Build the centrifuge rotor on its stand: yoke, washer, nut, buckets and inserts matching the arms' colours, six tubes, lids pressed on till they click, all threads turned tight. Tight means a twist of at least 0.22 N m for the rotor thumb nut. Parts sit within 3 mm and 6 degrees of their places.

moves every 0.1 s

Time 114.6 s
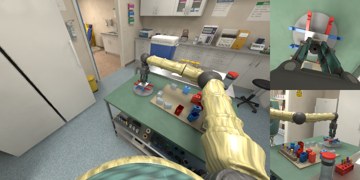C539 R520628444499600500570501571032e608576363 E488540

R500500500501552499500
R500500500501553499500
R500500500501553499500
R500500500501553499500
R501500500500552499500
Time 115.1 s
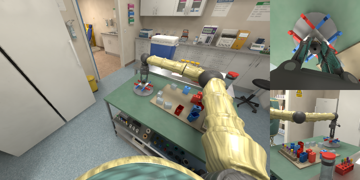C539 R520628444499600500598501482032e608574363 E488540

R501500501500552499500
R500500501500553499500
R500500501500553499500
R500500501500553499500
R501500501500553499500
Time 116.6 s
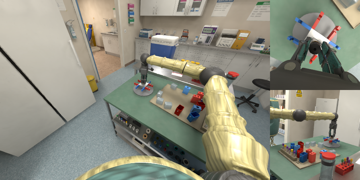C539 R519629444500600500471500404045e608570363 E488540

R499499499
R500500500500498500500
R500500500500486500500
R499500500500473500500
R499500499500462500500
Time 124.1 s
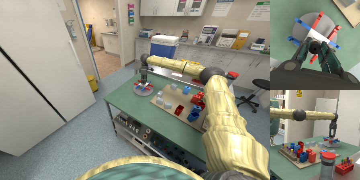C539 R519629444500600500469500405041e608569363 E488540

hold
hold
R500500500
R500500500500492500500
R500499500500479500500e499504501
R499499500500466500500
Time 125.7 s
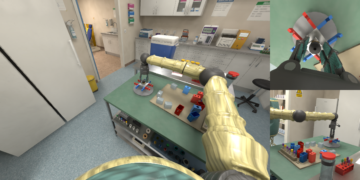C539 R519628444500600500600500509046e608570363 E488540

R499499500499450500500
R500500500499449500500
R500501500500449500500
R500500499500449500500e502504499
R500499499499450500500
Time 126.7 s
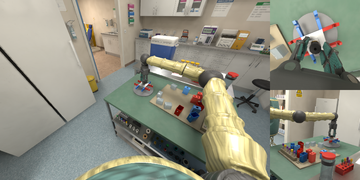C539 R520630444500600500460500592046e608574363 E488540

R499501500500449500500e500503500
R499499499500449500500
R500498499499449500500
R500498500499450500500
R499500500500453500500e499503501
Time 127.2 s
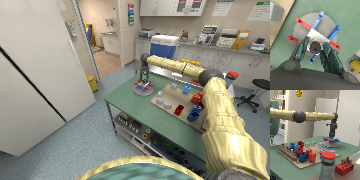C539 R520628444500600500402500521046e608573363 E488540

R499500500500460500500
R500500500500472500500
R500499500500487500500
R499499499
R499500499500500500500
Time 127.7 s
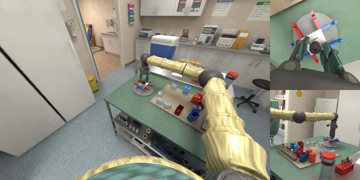C539 R520629444500600500402500479046e608573363 E488540

hold
hold
R499499498
R498499498500500500484
hold
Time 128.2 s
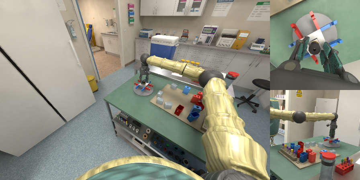C539 R519629444500600500402500479046e608573363 E488540

hold
hold
R499500499500506500500
R499500499500518500496
R499500499500531500500
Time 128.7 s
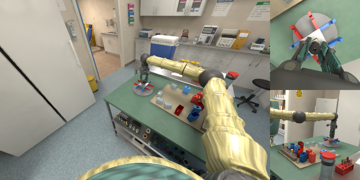C539 R520629444500600500400500491033e608573363 E488540

R499500499500543500500e500502500
R499500499500550500500
R499500499501552500500
R499500499501553500500
R499500499500553500500e500502500
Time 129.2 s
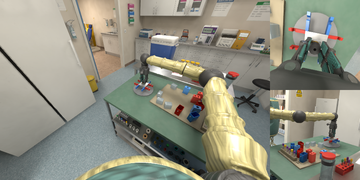C539 R519629444500600500430500572033e608572363 E488540

R500500499500553500500
R500500499500552500500
R500500498500552500500
R500500498501552500500e502500499
R500500498501553500500
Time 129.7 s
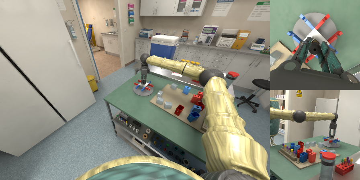C539 R519629444500600501520500598033e608572363 E488540

R500500497500553500500
R500500497500553500500e499500501
R500500497500552500500
R500500497500552500500
R500500496499552500500e500499500
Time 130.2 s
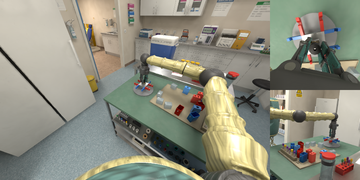C539 R519629444500600501592500538033e608571363 E488540

R499500496499553500500e500501500
R499499496499553500500e500501500
R499499496500552500500
R499499496500552500500
R498499496500552500500e500500500
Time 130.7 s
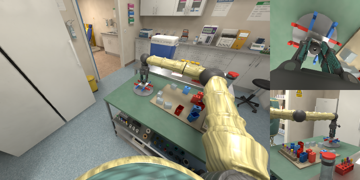C539 R520629444500600501584500445033e608571363 E488540

R498499496499552500500e501501499
R498499496500549500500
R498499496500541500500
R497499497500529500500
R497499497499515501500
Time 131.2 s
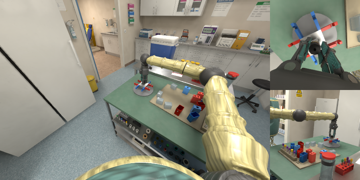C539 R520629444501600501521500402033e608570363 E488540

hold
hold
R498499498500500500500
R499499499500501500500
R499499499500508500500
R499499499500516500500
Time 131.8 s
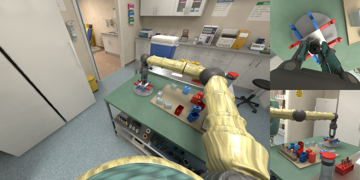C539 R520630444500600500512500401033e608570363 E488540

R499499499500520500500e500502500
R500499499500519500500
R500499499500512500500
hold
hold
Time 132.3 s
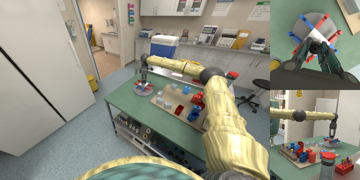C539 R520629444500600500487500401032e608570363 E488540

R500499499500501500515
hold
hold
hold
R499500500500498500500
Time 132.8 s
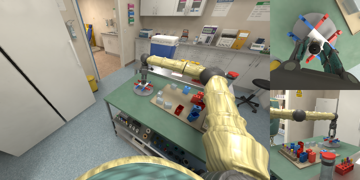C539 R520629444500600500486500401047e608570363 E488540

R500499500500489500500
R500499499500478500500
R500499499499467500500
R499500500499460500500e500503500
R499500500500457500500
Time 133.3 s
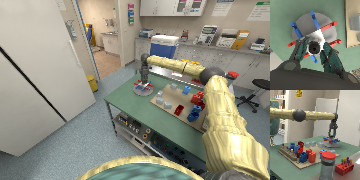C539 R520629444500600499532500405047e608571363 E488540

R499500499500457500500
R499499499500463500500
R499499500500472500500e500504500
R500499500500484500500
R500500500
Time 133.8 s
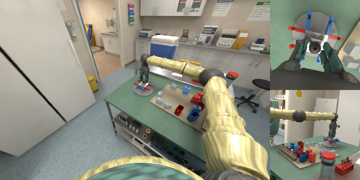C539 R520629444500600500579500439047e608571363 E488540

hold
hold
hold
R500500500
R500500501500500500483
hold
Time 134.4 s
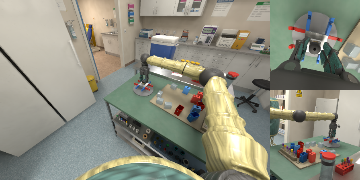C539 R520629444500600500579500439047e608571363 E488540

hold
R499499500
R499499500500502500500
R499499500500509500500
R499499500500516500500
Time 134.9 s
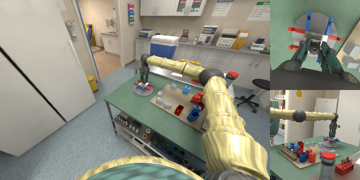C539 R520629444500600500576500435033e608571363 E488540

R499499500501520500500
R499499500501519499500
R500499501500512500500
R500499501500505500500
hold
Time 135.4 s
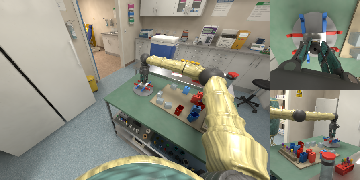C539 R520629444500600499558499419032e608571363 E488540

hold
R499499500
R499499499501502500500
R499499499501509500500
R500499499500516500500
R500499500500520500500
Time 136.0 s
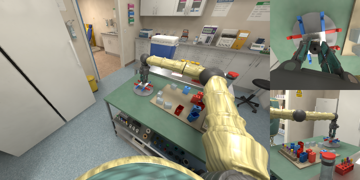C539 R519629444500600500548500412033e608570363 E488540

R500499500500520500500
R500499499500513500500
R499499499
hold
hold
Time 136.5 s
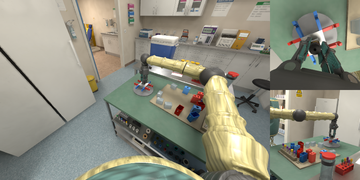C539 R520629444500600500532500405033e608570363 E488540

R499499499500509500500e499503501
R499499499500517500500
R498499499500521500500
R498499500500520499500
R498499500500512500500
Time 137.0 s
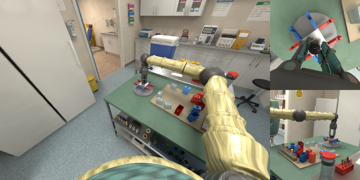C539 R520629444500600499505499400033e608570363 E488540

hold
R499499500501501500500
hold
hold
R500499500500508500500
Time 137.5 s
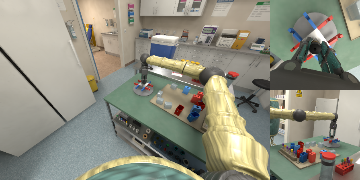C539 R520629444500600500501500400032e608570363 E488540

R500499500500516500500
R500499500500520500500
R499499500501519500500
R499499499501512500500
hold
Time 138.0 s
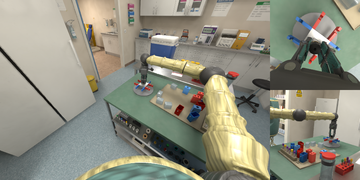C539 R519629444500600500473500404032e608569363 E488540

hold
R500499500500501500514
Re499504501
hold
R499500499
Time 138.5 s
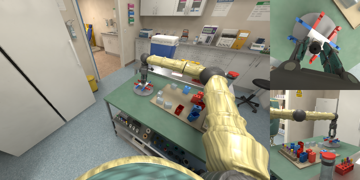C539 R520628444500600500472500404046e608569363 E488540

R499500499500498500500
R499500499500489500500
R500500500500478500500
R500500500500467500500
R500499500499460500500
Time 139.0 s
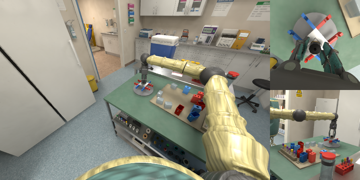C539 R520629444500600500502500400046e608569363 E488540

R499499499499457500500e499503501
R499499499500458500500
R499500499500464500500
R500499500500472500500
R499499500500484500500
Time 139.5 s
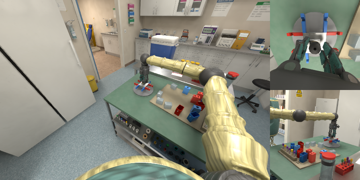C539 R519629444500600500565500424046e608570363 E488540

hold
hold
R500499499500500500500
hold
R500500500500500500484
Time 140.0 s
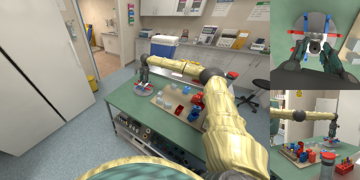C539 R520629444500600500569500428046e608570363 E488540

R499500500
hold
hold
R499499499500502500500
R499499499500509500500
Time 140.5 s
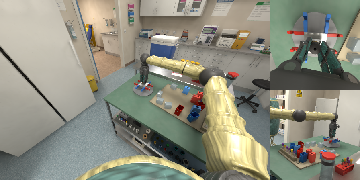C539 R519629444500600500567500426032e608570363 E488540

R500499499500516500500e501504500
R500499500500519500500
R499499499500519500500
R499500499500512500497
R499500499500505500500
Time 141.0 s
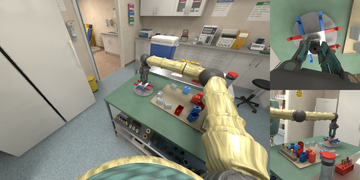C539 R519630444500600500546500411032e608572363 E488540

hold
hold
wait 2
R500500500500509499500
R500500500500517499500
R499499499500521500500
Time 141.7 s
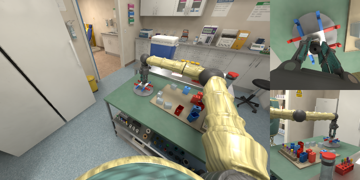C539 R520630444500600500536499407033e608571363 E488540

R499499499501521500500
R499499499500514500500
R498499499500506500506
hold
hold
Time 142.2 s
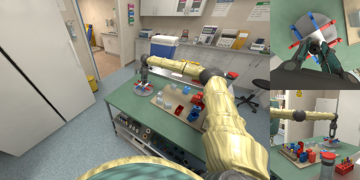C539 R520630444500600500516500401033e608571363 E488540

hold
hold
R498499499500500500492
hold
R498499499500504500504
R498499499500510500500
